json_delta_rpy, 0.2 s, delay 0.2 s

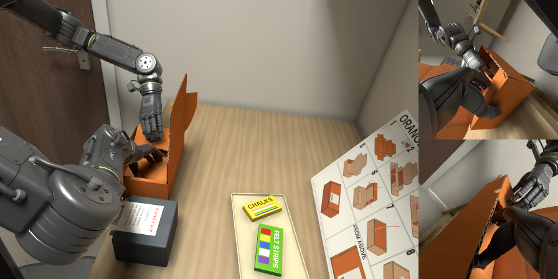R 397 47 863, 36 -12 -93, 36 93 2, 81, tips 13 -11 102, 18 88 104, 3 90 105, -10 90 102, -23 88 86. L 426 161 910, 28 -23 -93, 36 92 -12, 50, tips 13 -8 105, 18 -70 105, 4 -71 105, -11 -71 102, -23 -72 92. Base. Camera 394 -565 1442, 21 77 -60, 97 -21 7

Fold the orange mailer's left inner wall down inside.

{"right": {"grip": 0.90}, "left": {"position": {"x": 1.0, "y": -0.5, "z": -1.2}, "rotation": {"roll": 2.8, "pitch": 0.3, "yaw": 1.0}, "grip": 0.61}}
